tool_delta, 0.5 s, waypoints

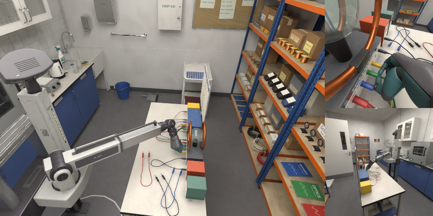R 160 1121 992, 49 86 13, -12 21 -97, 0, tips 16 36 105, 20 54 103, 7 33 75, -8 29 67, -18 31 60. Base. Camera 1152, 0 59 81, 100 -1 0

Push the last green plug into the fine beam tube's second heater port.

R499497487499500499512t501491499i497518502m499504512r499502511l500502511 B500500500
